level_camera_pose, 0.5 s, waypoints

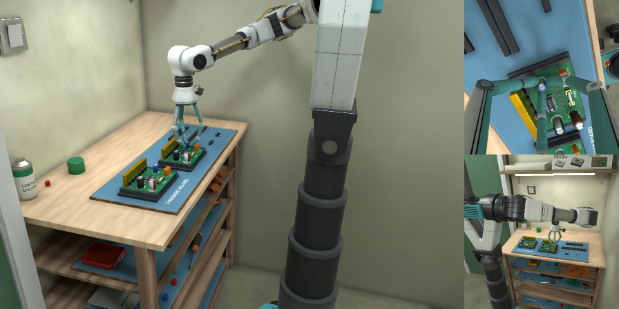R -143 518 1197, 4 100 -6, 41 -7 -91, 15, tips 0 -12 198, 11 8 199, -13 8 199. Base. Camera 567, 1 42 91, 100 -3 0
R464629549504600494541493409015t500500500i500500500m500500500 B500500500

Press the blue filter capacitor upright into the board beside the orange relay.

R464623549503600494541493409021t500496500i503501500m498500500
